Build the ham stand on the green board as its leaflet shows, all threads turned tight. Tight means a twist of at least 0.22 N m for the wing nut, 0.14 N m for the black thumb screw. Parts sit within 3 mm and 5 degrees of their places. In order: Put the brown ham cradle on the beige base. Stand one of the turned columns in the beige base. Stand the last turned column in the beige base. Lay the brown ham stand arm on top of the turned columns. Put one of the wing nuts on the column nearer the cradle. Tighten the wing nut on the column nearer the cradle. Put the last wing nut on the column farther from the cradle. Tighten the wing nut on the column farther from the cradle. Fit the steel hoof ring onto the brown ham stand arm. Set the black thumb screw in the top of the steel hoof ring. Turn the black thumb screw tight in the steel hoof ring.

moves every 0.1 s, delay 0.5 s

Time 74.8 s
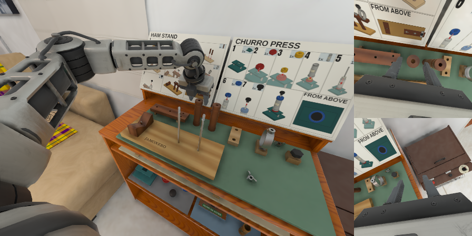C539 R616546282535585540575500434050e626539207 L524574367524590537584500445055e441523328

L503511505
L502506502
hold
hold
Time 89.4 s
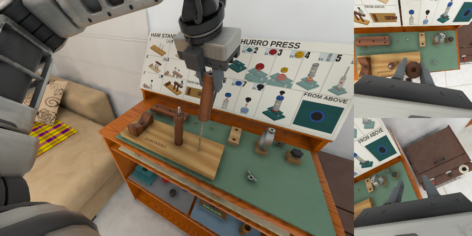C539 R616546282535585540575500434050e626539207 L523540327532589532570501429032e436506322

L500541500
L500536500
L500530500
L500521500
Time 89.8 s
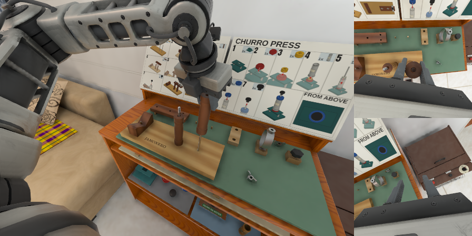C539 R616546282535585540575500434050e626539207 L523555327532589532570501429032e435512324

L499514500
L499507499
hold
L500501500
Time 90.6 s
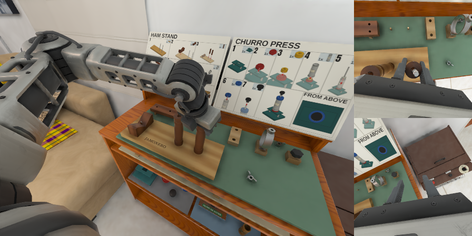C539 R616546282535585540575500434050e626539207 L523577326532589532570501429032e436523327

hold
L500500500500500500538
hold
hold
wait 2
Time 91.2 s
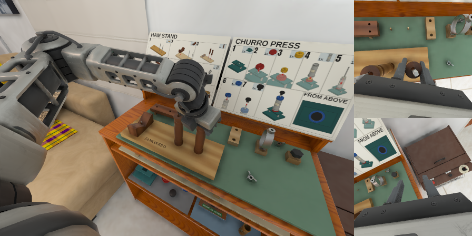C539 R616546282535585540575500434050e626539207 L523577326532589532570501429032e436523327

L499493499
L497484497
L495475495
L494470494
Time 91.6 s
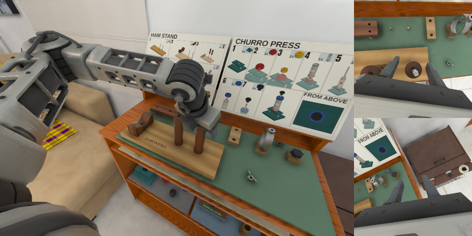C539 R616546282535585540575500434050e626539207 L523577326532589532570501429070e436523327

L495468496499498501500
L496469500498496501500
L501479514495488501500
L506492530492479501500e515494502
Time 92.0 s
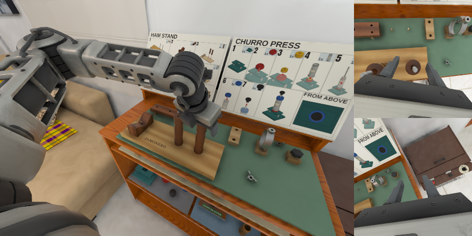C539 R616546282535585540575500434050e626539207 L522572326532589532570501429070e435521327

L506503538492473501500e518496503
L502507539492471501500
L495512537493471501500
L489518534494471502500
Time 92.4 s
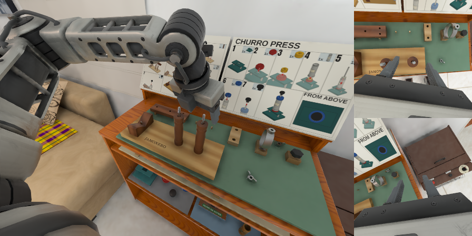C539 R616546282535585540575500434050e626539207 L520559325530590532574500433070e433516325

L483523532496471502500
L480525531497471502500
L478526530498470503500
L479526529499470503500
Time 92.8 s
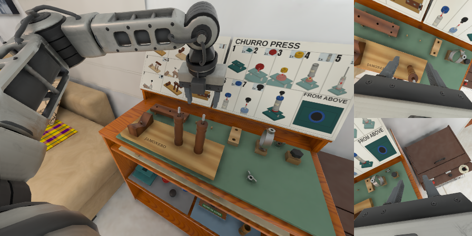C539 R616546282535585540575500434050e626539207 L521561343514595529596494473070e442515326

L479526530500471503500
L478526530501471503500
L478525530502471503500
L479525529503471504500
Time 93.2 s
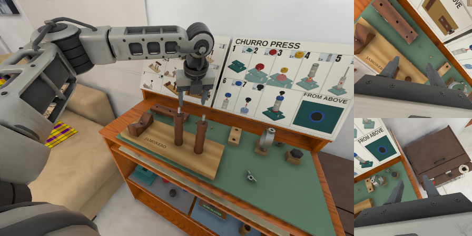C539 R616546282535585540575500434050e626539207 L514570355500597526599497512070e443518327

L480524527504472504500
L482522526505475504500
L485517521504480503500
L490512514503486502500
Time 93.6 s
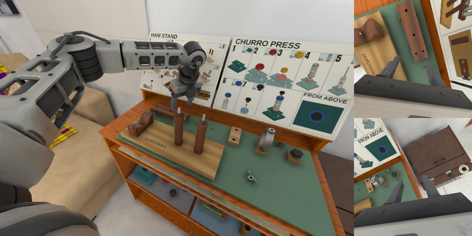C539 R616546282535585540575500434050e626539207 L504583370483596522581501558070e447525329

L495506508502493501500
hold
hold
hold
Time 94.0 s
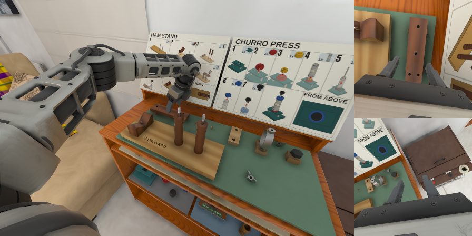C539 R616546282535585540575500434050e626539207 L496591380470594519556501583070e453529330

L498505500
L496510501
L494515502500500501500
L494517503e500503499
L495515503e499503499
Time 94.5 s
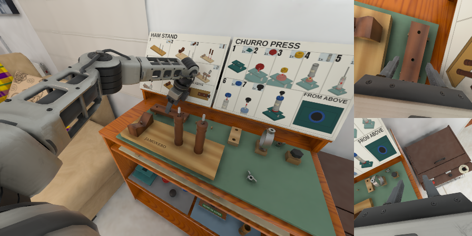C539 R616546282535585540575500434050e626539207 L494594383467593518548500588070e456532330

L497510502
L498506501
hold
hold
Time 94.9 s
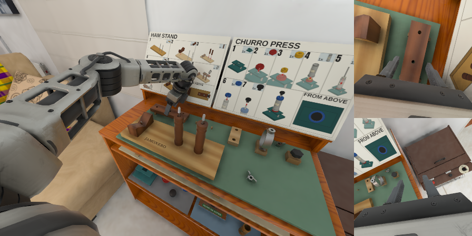C539 R616546282535585540575500434050e626539207 L493599383467593518548501588070e456534330

hold
L500500500501500500460
L500500500501500500460
L500500500500500500460
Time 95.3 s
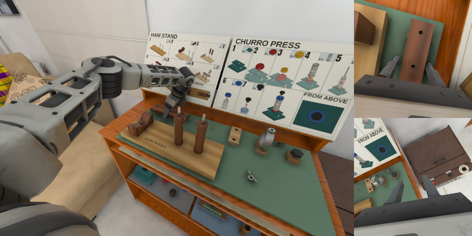C539 R616546282535585540575500434050e626539207 L491602384467593518548500588070e455535330

L500500500500500500490
L500495499500500500490
L500486499500500500490
L504475493
L509466483
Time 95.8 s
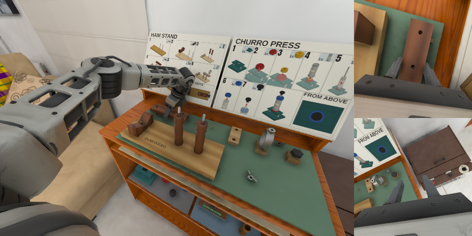C539 R616546282535585540575500434050e626539207 L491602384467592518548500588053e455535330

L513462474
L514461469
L515460468
L516459467
L516460466
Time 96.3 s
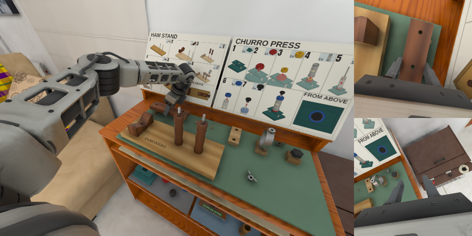C539 R616546282535585540575500434050e626539207 L492595382467593519548500588053e453529330

L516460467e506469492
L516460467e510458487
L517459467e512455482
L516460467e513458480
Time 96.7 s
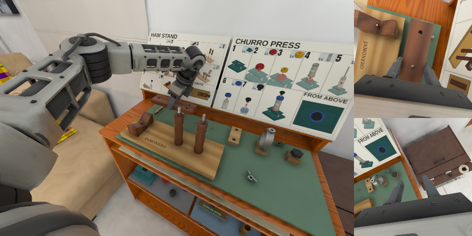C539 R616546282535585540575500434050e626539207 L498580371467592519548499588053e451523329

L516460468e513461478
L516460467e513465476
L516461466e514467474
L516476466e513477479
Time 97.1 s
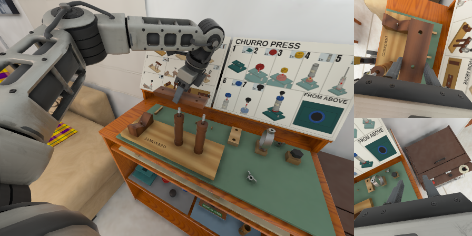C539 R616546282535585540575500434050e626539207 L505563356467592519548499588053e454510325

L515503468e511491490
L513527473
L509539482
L505538489
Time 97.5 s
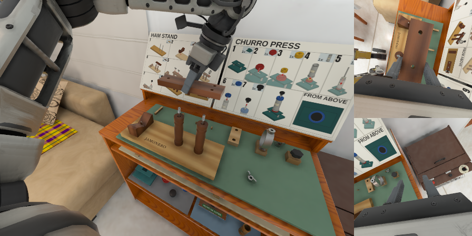C539 R616546282535585540575500434050e626539207 L511545342467592519548500588053e459492316

L502528495
L500517498
hold
hold
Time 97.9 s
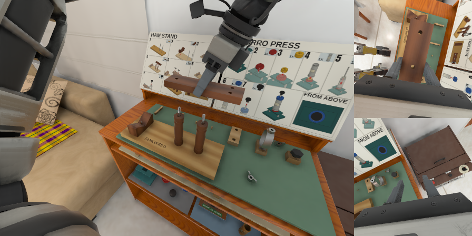C539 R616546282535585540575500434050e626539207 L518546327467592519548500588053e465488311

hold
hold
hold
L501500501
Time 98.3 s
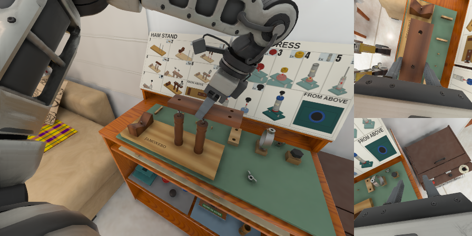C539 R616546282535585540575500434050e626539207 L519557325467592519548500588053e467490313

L501501501
L501503500500501500500
L500504500
L500505500
L500505500
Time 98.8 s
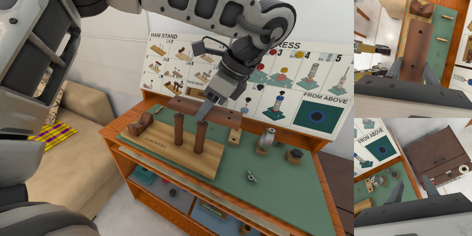C539 R616546282535585540575500434050e626539207 L519557325467593518548500588053e467491313

L500506500
L500506500
L500505500
L500505499
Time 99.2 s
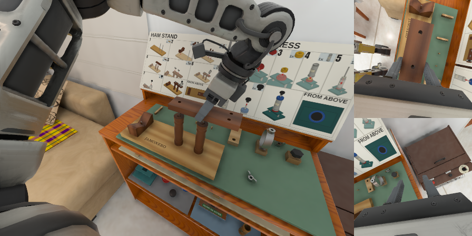C539 R616546282535585540575500434050e626539207 L519559325467593519549500587053e467491313

L500506499
L500506500
L500505500
L500505500
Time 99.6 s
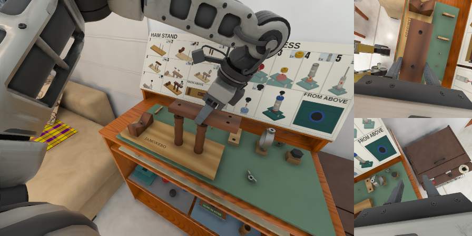C539 R616546282535585540575500434050e626539207 L519561325467593519549500587053e467492314

L500505500
L500505500
L500505500
L500505500
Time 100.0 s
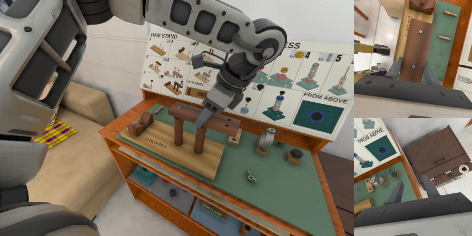C539 R616546282535585540575500434050e626539207 L519564325467593519549500587053e468493314

L500503500
hold
hold
L500501500500500500516
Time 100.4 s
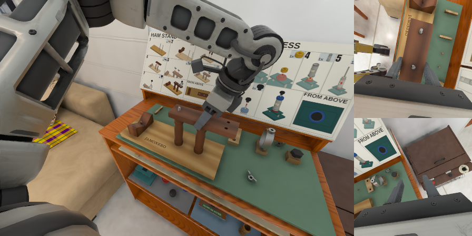C539 R616546282535585540575500434050e626539207 L519566325467593519549500587053e468494315

hold
hold
hold
L500495500
L500486500
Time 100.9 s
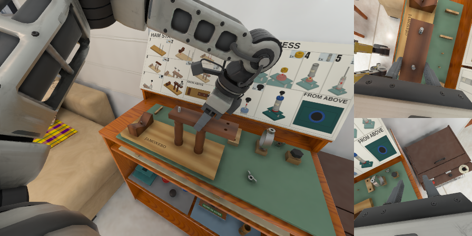C539 R616546282535585540575500434050e626539207 L519567325467593519549500587053e468494315

L502477499
L505472497499501499500
L515477491496506499500
L531490481494512498500
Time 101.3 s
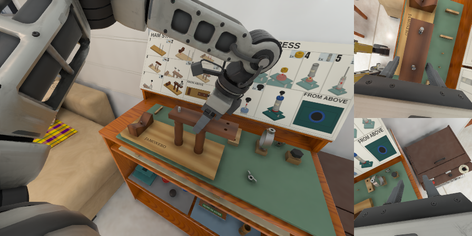C539 R616546282535585540575500434050e626539207 L519567325467592519549500587069e468495315

L543499474492516497500
L547501471491518496500
L546505471491519496500
L545513472491521495500
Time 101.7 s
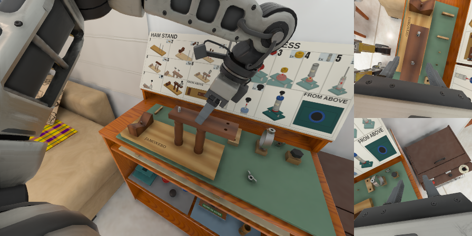C539 R616546282535585540575500434050e626539207 L522556323469593518552501585069e469491313

L540524476491523494500
L531536481492523493500
L522546487493522493500
L513551492493521494500
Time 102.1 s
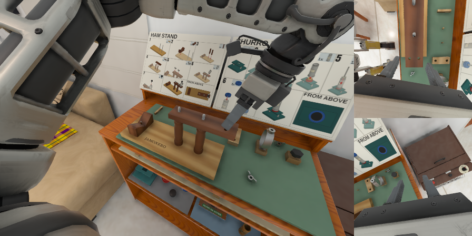C539 R616546282535585540575500434050e626539207 L539556313476596513570508571069e479494311

L508551496494519494500
L506548497496517494500
L505539497497514495500
L503528498498510496500
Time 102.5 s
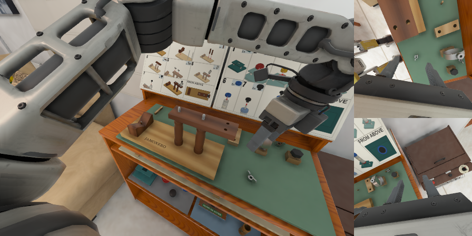C539 R616546282535585540575500434050e626539207 L554569303488599507590508543069e490502310

L502516499499506498500
L501507500
hold
hold
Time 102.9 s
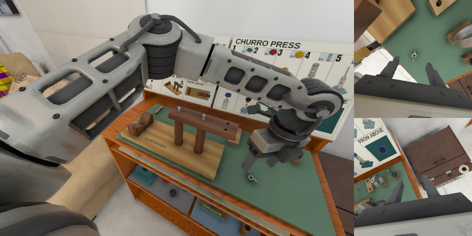C539 R616546282535585540575500434050e626539207 L558590300497600501599503515069e492515315

hold
L500505500500500499461
L499511500
L499516500e504505499
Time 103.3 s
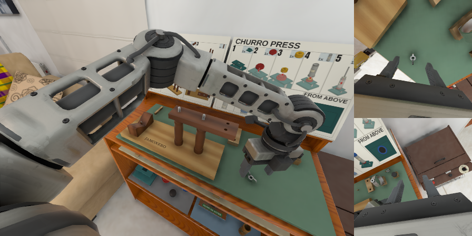C539 R616546282535585540575500434050e626539207 L559596300499600500600501508069e492520316

L500517500
L500515500
L500512500
L500507500
hold
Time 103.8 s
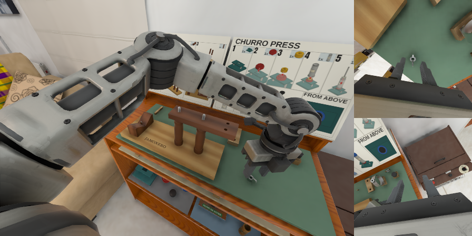C539 R616546282535585540575500434050e626539207 L559599300500600500600500508030e492522316

hold
L500500500500500500470
hold
hold
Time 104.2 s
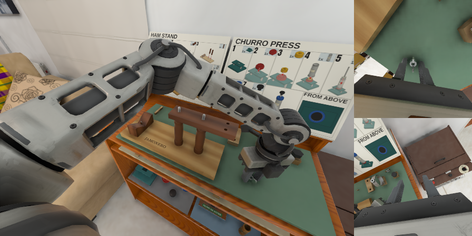C539 R616546282535585540575500434050e626539207 L559605300500600500600500508030e493524316

hold
L500498500
L500490500
L500479501
